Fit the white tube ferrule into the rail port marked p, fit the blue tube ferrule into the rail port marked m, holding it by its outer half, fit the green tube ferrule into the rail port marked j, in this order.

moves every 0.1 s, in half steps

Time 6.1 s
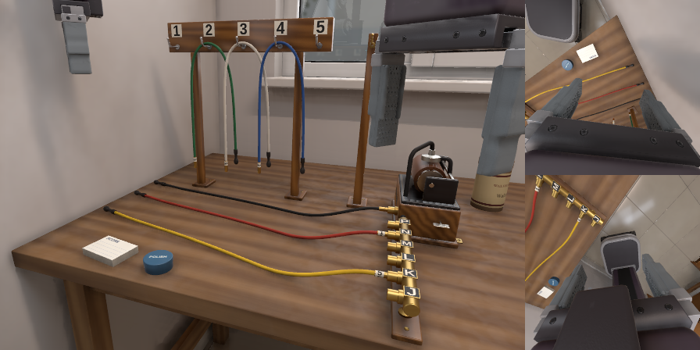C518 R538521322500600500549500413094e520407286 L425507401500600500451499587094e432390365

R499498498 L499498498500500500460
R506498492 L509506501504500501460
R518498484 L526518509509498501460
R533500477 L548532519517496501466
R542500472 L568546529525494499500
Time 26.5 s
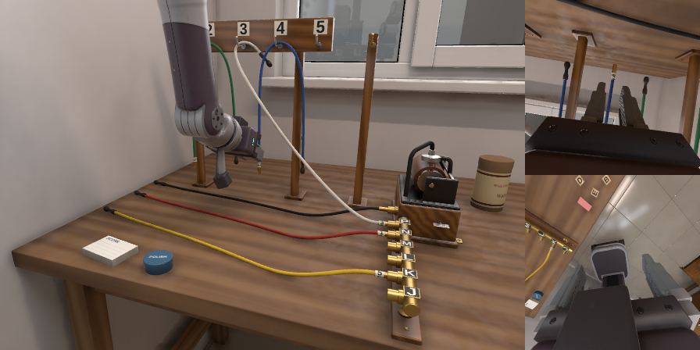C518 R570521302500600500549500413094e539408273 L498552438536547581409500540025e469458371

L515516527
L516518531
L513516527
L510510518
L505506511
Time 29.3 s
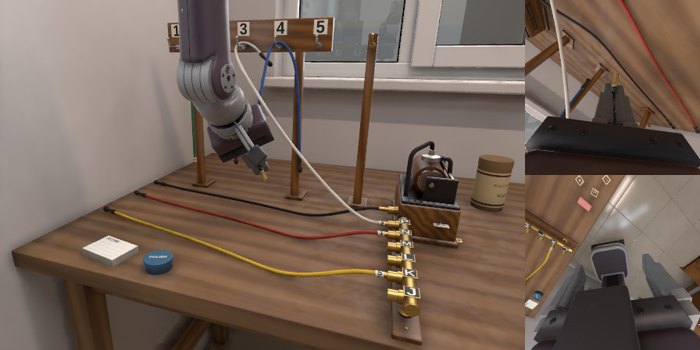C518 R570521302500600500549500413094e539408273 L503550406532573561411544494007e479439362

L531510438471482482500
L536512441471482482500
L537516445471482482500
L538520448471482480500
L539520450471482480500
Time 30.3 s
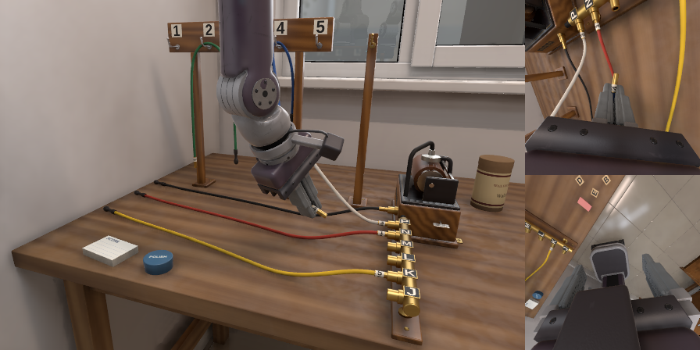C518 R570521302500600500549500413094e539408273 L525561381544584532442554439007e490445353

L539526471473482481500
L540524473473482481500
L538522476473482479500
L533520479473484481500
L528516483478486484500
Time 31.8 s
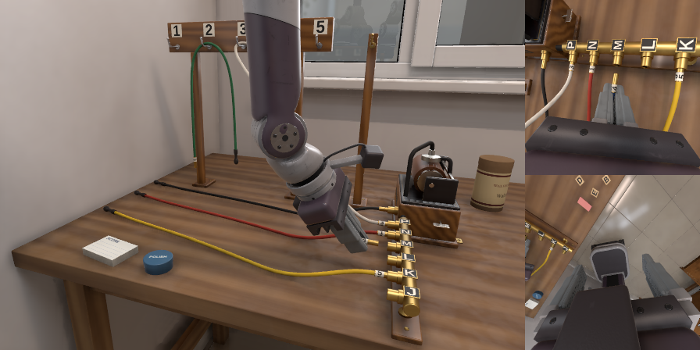C518 R570521302500600500549500413094e539408273 L543571371558580516470539413007e496458352

L515500495
L509498495
L505498496
L503498497
L501500497
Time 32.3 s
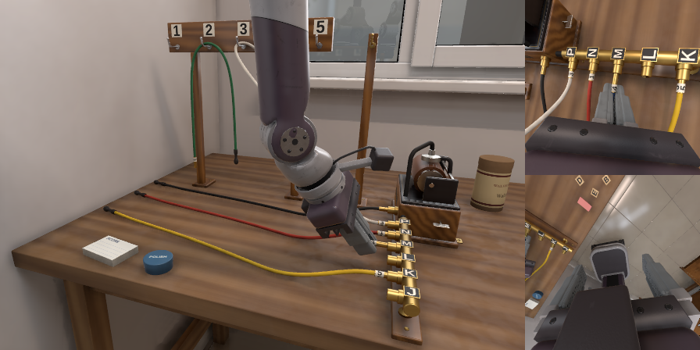C518 R570521302500600500549500413094e539408273 L546572371559579517471540413007e497459351

L501500497
L501498497
L501494496
L503494495
L507496496
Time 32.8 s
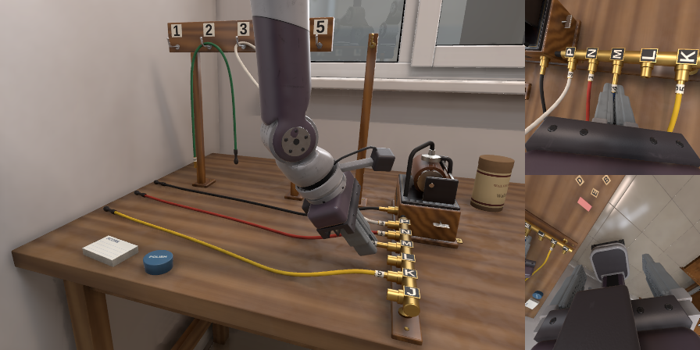C518 R570521302500600500549500413094e539408273 L546572371558579517471540413007e497458350

hold
hold
hold
hold
L507496496
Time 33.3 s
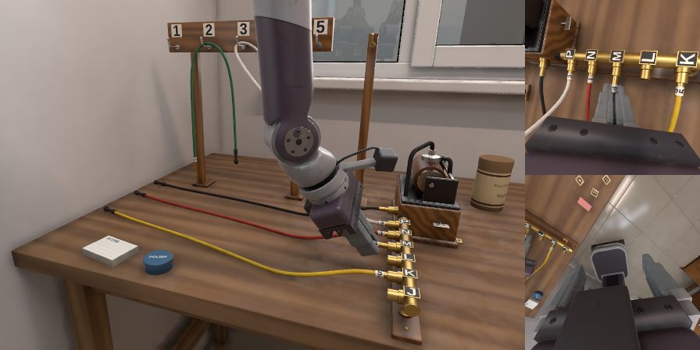C518 R570521302500600500549500413094e539408273 L547572370558579517471540413007e498459350

L513496494
L515496493
L517494493499502498500
L517496493
L517496495
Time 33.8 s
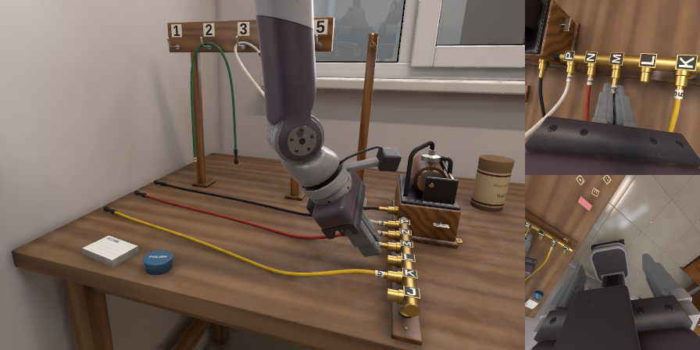C518 R570521303500600500549500413094e539408274 L548572370558580517471539413007e498459349

L515498495
L511500496
L508498498
L503496497
L499496498
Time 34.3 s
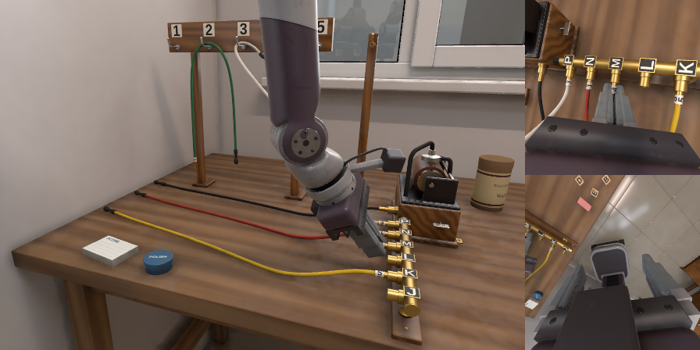C518 R570521302500600500549500413094e539408273 L549572370558579516471540413007e499459349

L497496499
L496496499
hold
hold
hold
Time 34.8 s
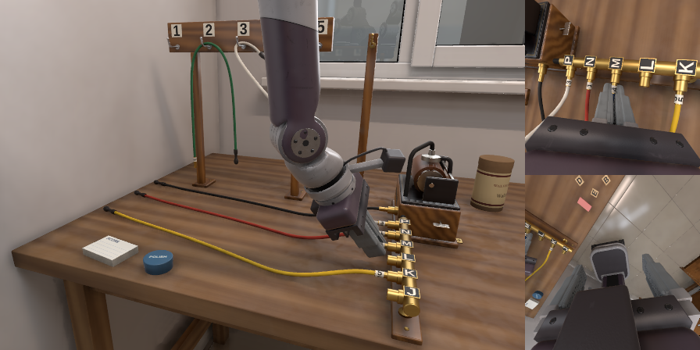C518 R570521302500600500549500413094e539408273 L549572370559579516470540413007e499459349

L496496499500500500518
hold
hold
hold
hold
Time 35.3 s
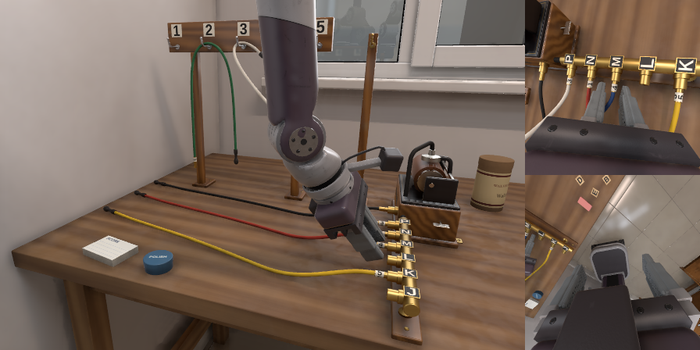C518 R570521302500600500549500413094e539408274 L548571370559579516470540413025e498459349

hold
L497492497
L492480494
L482466491503500501500
L472456492506502505500
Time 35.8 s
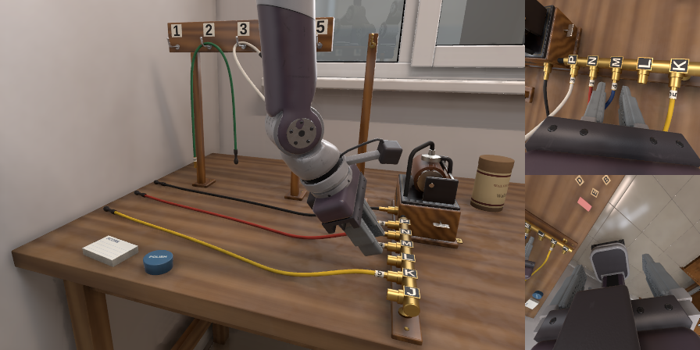C518 R570521302500600500549500413094e539408273 L547568369558579517470540413025e498454349

L461452497512508511500
L453454504518512517500
L447456512524514522500
L441460518526514523500
L436464522526516523500
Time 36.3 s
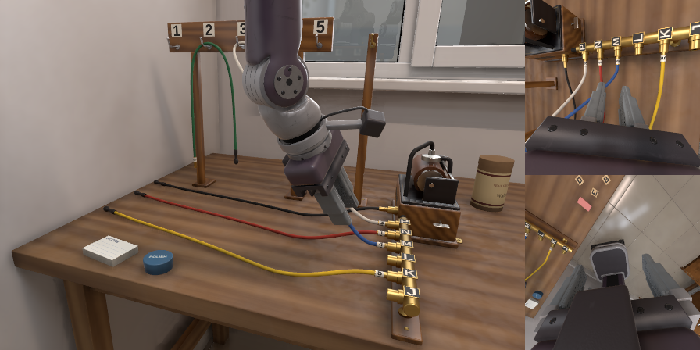C518 R570521302500600500549500413094e539408273 L534556371548584526455548425025e495439348

L429468528525516526500
L425472536525514526500
L423474543526514523500
L420476546526514523500
L417478551527514525500
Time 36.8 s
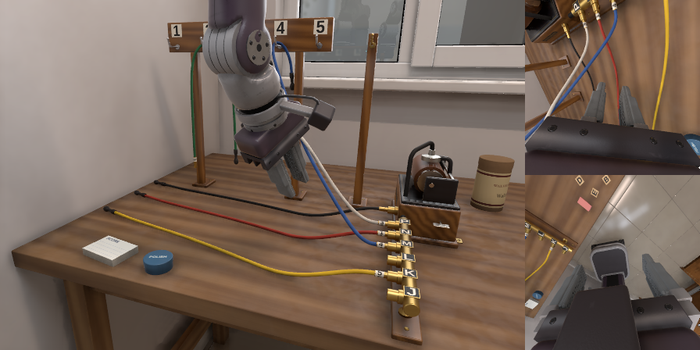C518 R570521302500600500549500413094e539408273 L514548380534586539434551445025e488430352

L417482555527514525500
L415484558527514525500
L416486561527514525500
L418488565529514525500
L419490569529514525500
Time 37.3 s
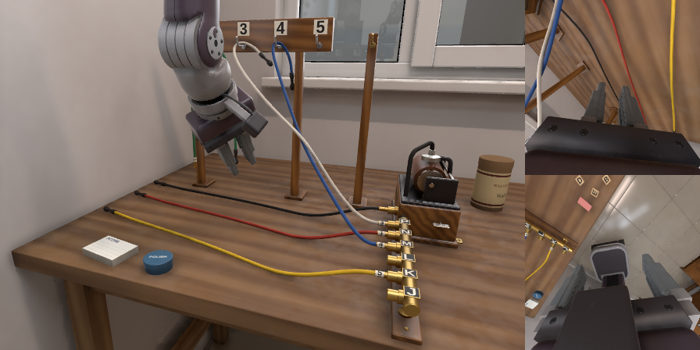C518 R570521302500600500549500413094e539408273 L492545396522580555417545467025e477429361

L420492573527514525500
L424494574526514523500
L429496574526514523500
L434498577527514525500
L440502577529514525500
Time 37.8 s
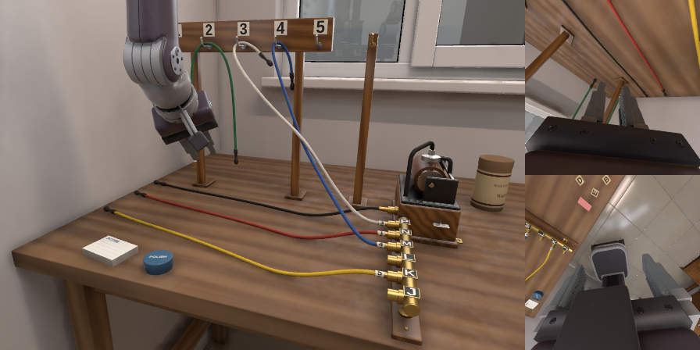C518 R570521302500600500549500413094e539408273 L472544416514570570405530489025e463434370

L446504577528514523500
L453508577526514523500
L461512577527514525500
L471514576529514525500
L480516571523512520500
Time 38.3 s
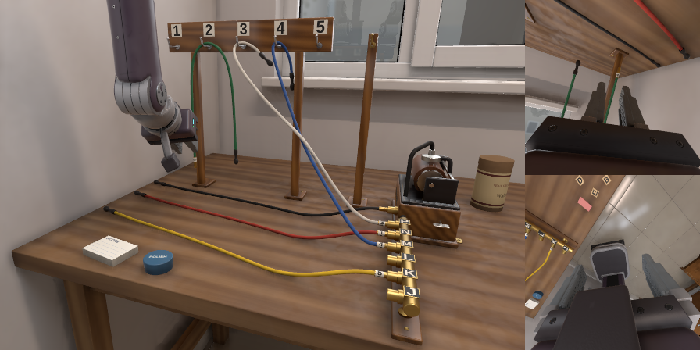C518 R570521302500600500549500413094e539408273 L461547438511553584401509507025e453448376

L488518562517508516500
L494516550511506509500
L499514536
L499508523
hold
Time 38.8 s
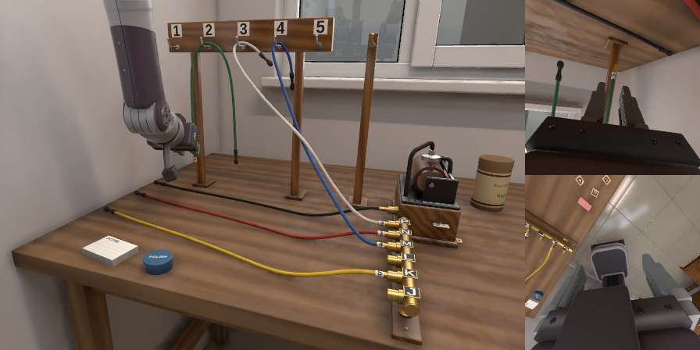C518 R570521302500600500549500413094e539408273 L459552450511547588401501512025e451459378

hold
hold
hold
L503506516
L506516532
L507520536
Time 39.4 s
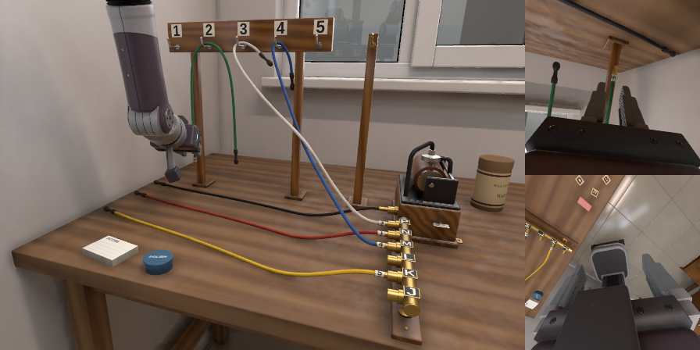C518 R570521302500600500549500413094e539408273 L460554454511547588401501512025e451462378

L506516532
L503512522
L502506512
L499500504
L500498500
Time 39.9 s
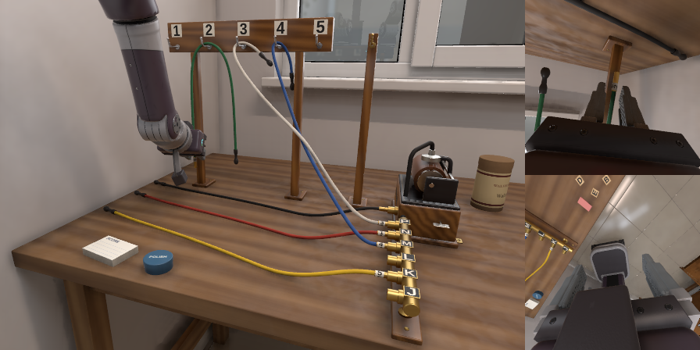C518 R570521302500600500549500413094e539408273 L461557460511547588401500512025e451468379

hold
hold
L499496498500500500475
hold
hold
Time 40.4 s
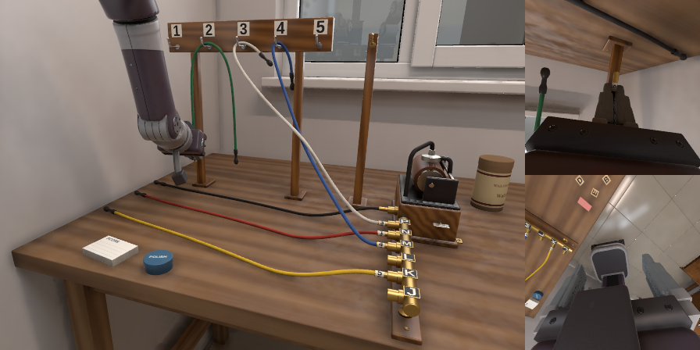C518 R570521302500600500549500413094e539408273 L461557460511547587401500512007e451468379

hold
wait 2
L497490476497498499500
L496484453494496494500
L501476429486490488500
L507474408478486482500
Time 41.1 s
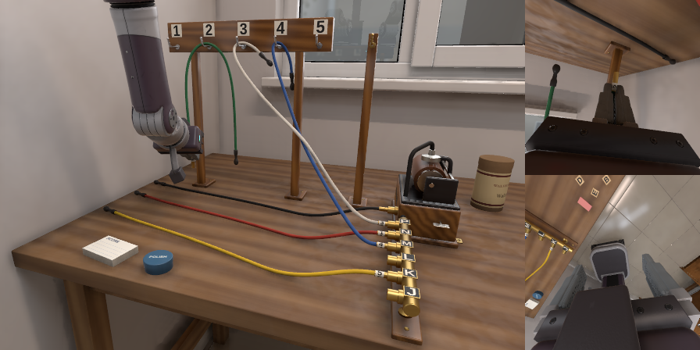C518 R570521302500600500549500413094e539408273 L461555452510552585401506508007e452459378

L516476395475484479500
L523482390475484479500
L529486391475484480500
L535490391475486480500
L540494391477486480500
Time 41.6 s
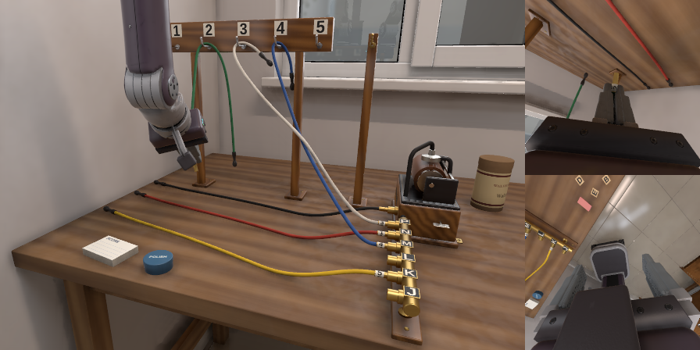C518 R570521302500600500549500413094e539408273 L468550423510568573404525490007e460442373

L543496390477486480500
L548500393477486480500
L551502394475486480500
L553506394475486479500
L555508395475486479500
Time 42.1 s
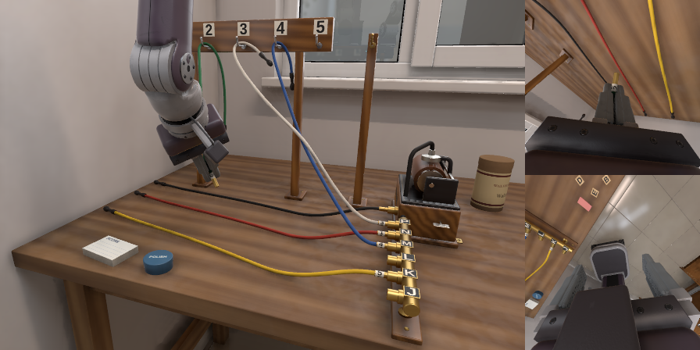C518 R570521302500600500549500413094e539408273 L482551395515580559412538471007e474435363

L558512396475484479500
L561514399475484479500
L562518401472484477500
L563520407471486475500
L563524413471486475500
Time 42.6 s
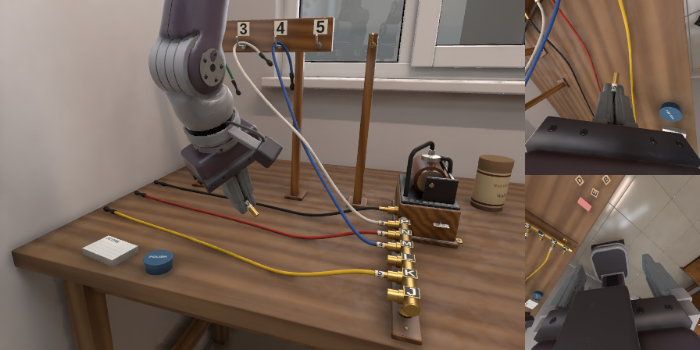C518 R570521302500600500549500413094e539408273 L499555370524587542427545448007e489436349

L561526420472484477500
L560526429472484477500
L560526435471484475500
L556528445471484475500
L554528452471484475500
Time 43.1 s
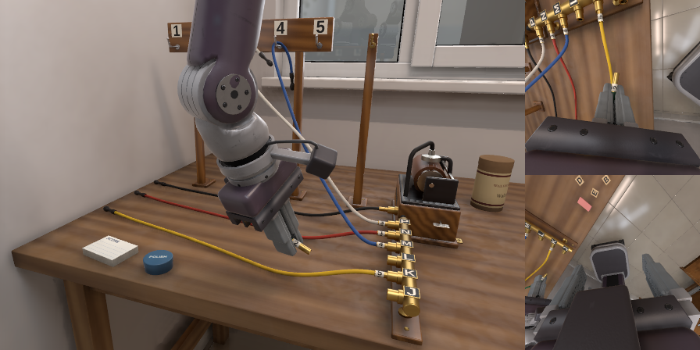C518 R570521302500600500549500413094e539408273 L515563353538589526447544427007e495442339

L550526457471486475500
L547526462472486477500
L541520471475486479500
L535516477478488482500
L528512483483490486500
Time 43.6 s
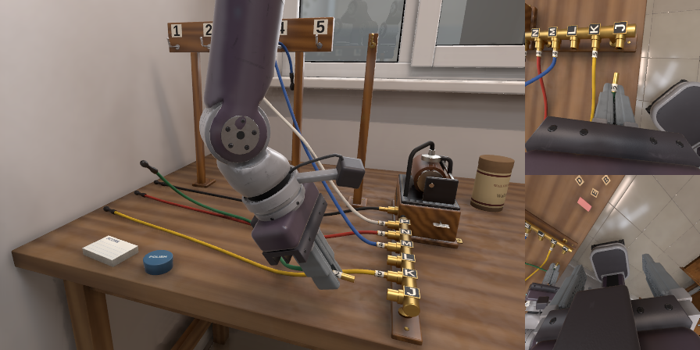C518 R570521302500600500549500413094e539408273 L527570344553584511465534413007e497451338

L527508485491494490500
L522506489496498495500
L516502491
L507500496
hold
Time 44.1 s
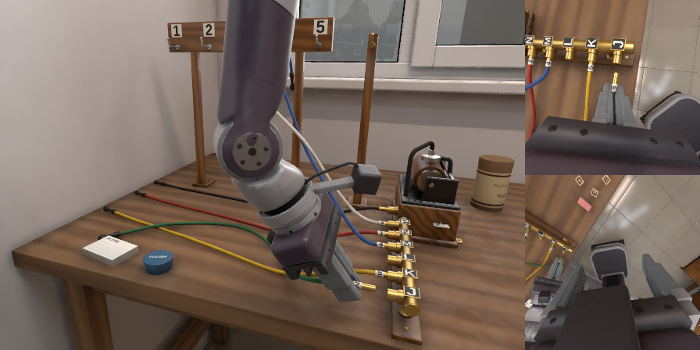C518 R570521302500600500549500413094e539408273 L532571342556582509469531410007e498454336

L499498498
hold
hold
hold
hold
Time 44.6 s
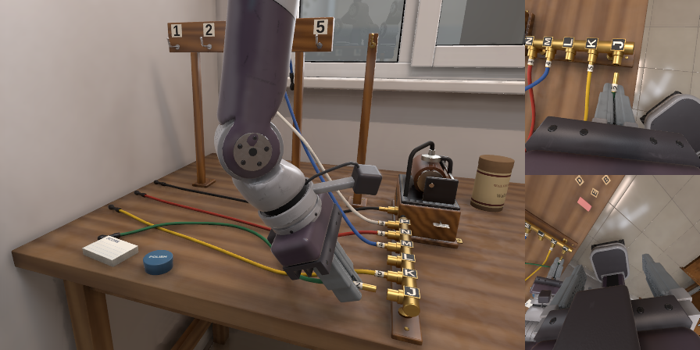C518 R570521302500600500549500413094e539408273 L532571342556582509469531410007e498454336

hold
hold
hold
hold
L504502501
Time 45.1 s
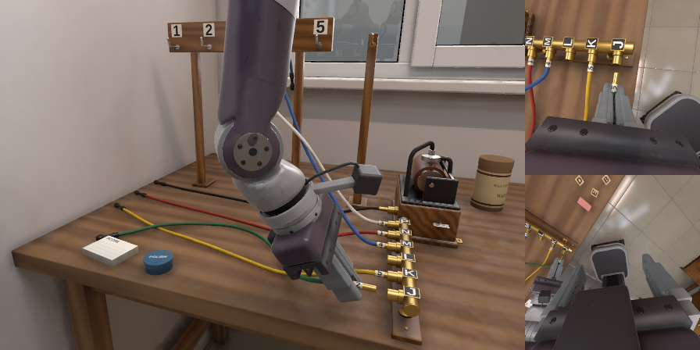C518 R570521302500600500549500413094e539408273 L532571342556582509469531410007e498454336

L509504501
L508504500
L508504498
L508500498
L507498496
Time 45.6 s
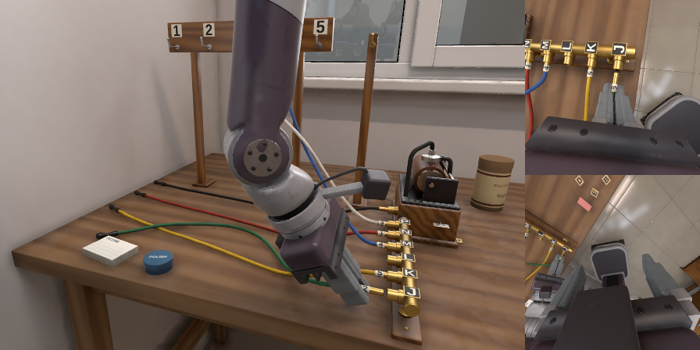C518 R570521302500600500549500413094e539408273 L535573342556582509469531410007e499456335

L505498496
L503498497
L502500499
hold
L499496498
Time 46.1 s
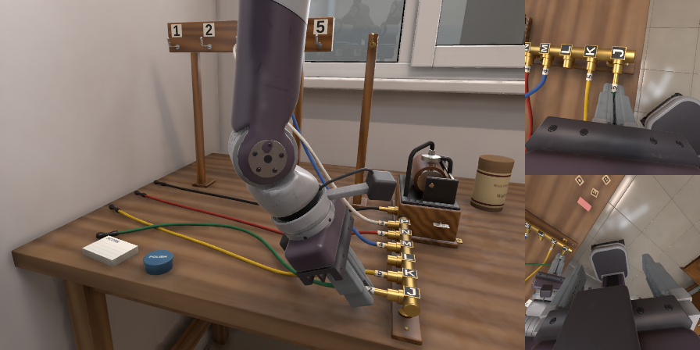C518 R570521302500600500549500413094e539408273 L536573342556582509469531410007e500456334

L499494498
L503496497
L507498496499500498500
hold
hold
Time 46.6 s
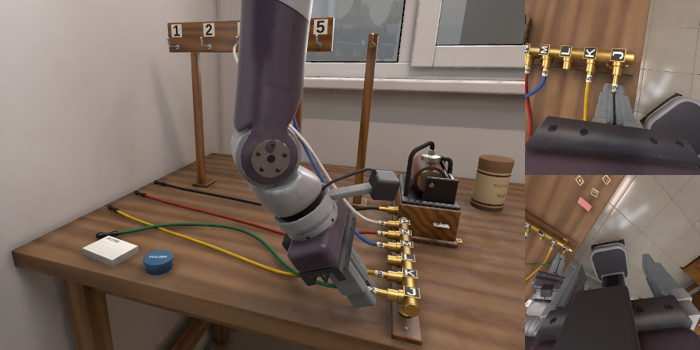C518 R570521302500600500549500413094e539408273 L537573341556582509469531410007e500456334

hold
L502498499
hold
hold
hold
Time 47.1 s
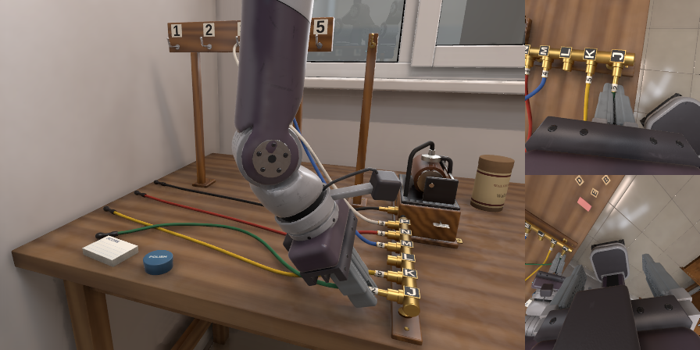C518 R570521302500600500549500413094e539408273 L537573341556582509469531410007e500456334

hold
L505498496
L509496495
L513496494
L515494493
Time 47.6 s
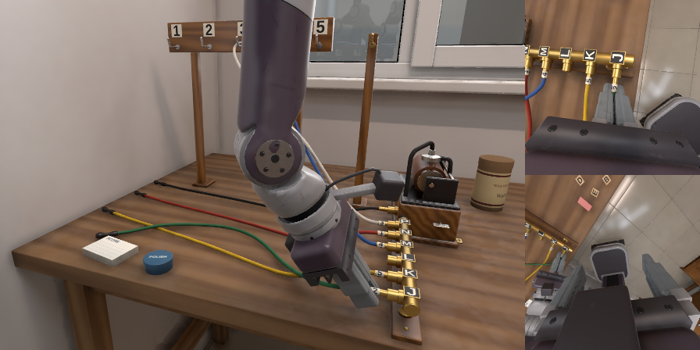C518 R570521302500600500549500413094e539408274 L538573341555583509469531410007e501456333

L515496493
L515498495
hold
L508500498
L508498498
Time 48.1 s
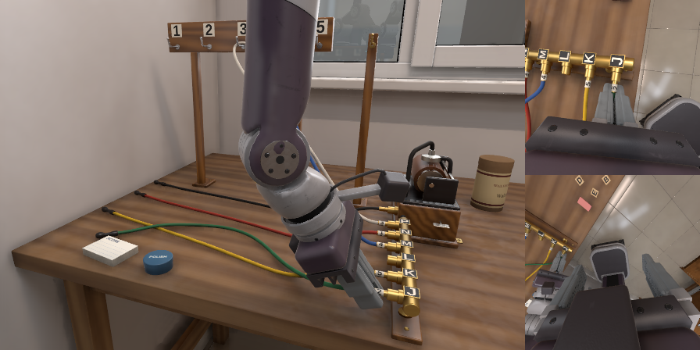C518 R570521302500600500549500413094e539408273 L539573341556582509469531410007e501456333

hold
L504496499
L500496500
hold
hold
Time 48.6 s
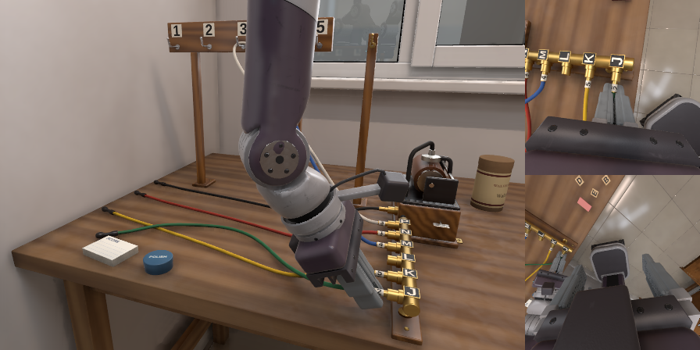C518 R571521302500600500549500413094e539408273 L539573341556583509469531410007e501456333

hold
R497498499
hold
hold
hold
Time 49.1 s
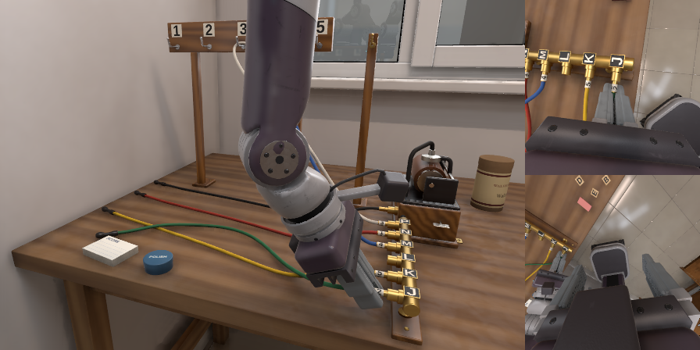C518 R570521302500600500549500413094e539408273 L539573341556582509469531410007e501456333

hold
hold
hold
hold
L498498501
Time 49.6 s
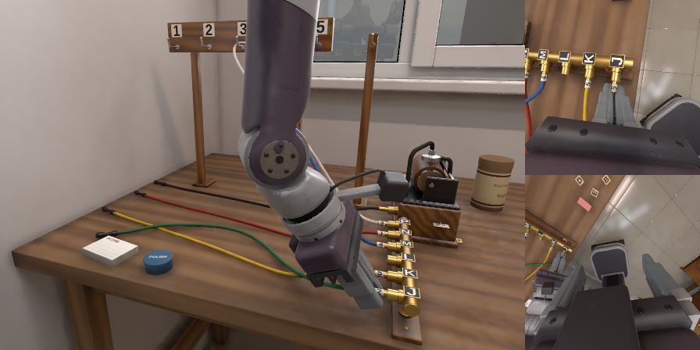C518 R570521302500600500549500413094e539408273 L539573341556582509469531410007e501456333

hold
hold
hold
hold
hold
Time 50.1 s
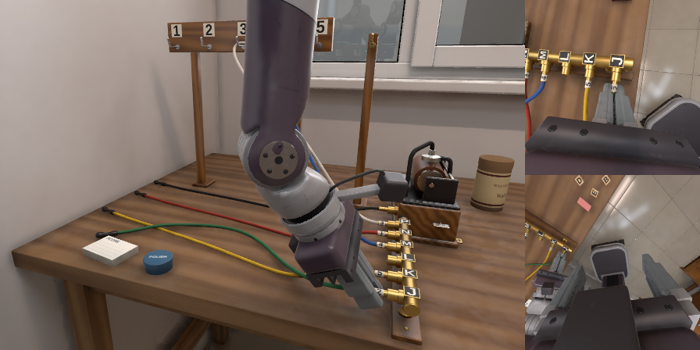C518 R570521302500600500549500413094e539408273 L539573341556582509469531410007e501456333

hold
L498498501500500500518
hold
hold
hold
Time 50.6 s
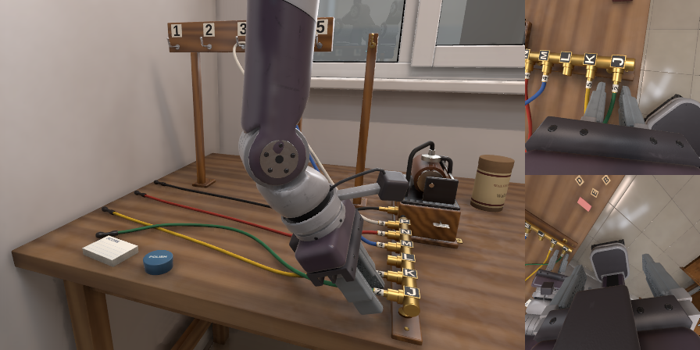C518 R570521302500600500549500413094e539408273 L539573341556582509469531410025e501456333

R497498499 L497498497
hold
L497496499
L497488497
L496474493
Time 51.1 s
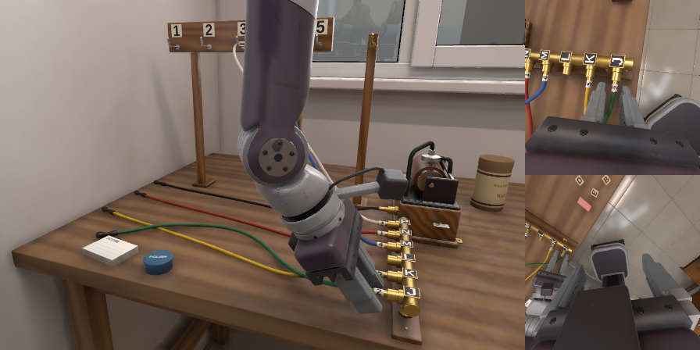C518 R570521302500600500549500413094e539408273 L538572340556582509469531410025e501455333

L493456490
L485440486
L479424488
L476416491
L477428494e475430495
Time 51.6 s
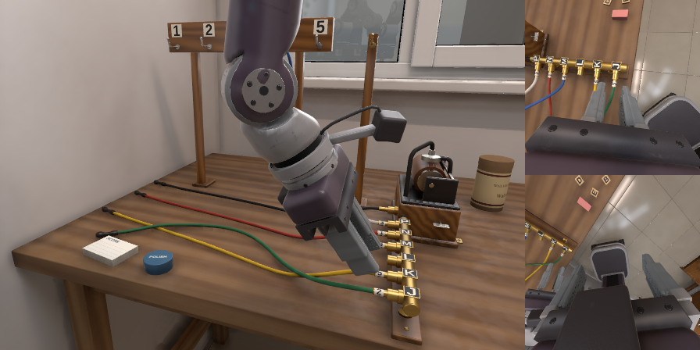C518 R570521302500600500549500413094e539408273 L534555338556582509469531410025e499438331

Re502504499 L482448497e480450498
L489472499
hold
L500498500
hold
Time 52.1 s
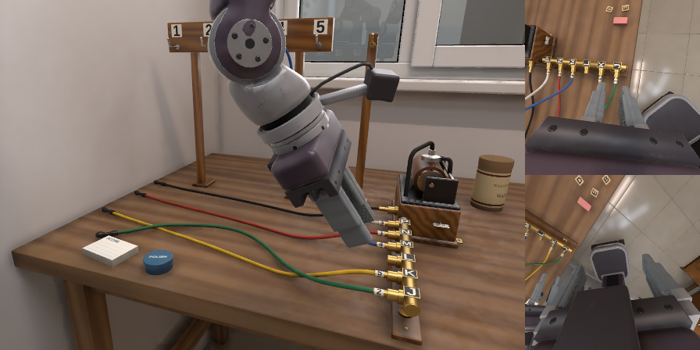C518 R570521302500600500549500413094e539409273 L532548338556582509469531410025e497431331

hold
hold
hold
hold
hold
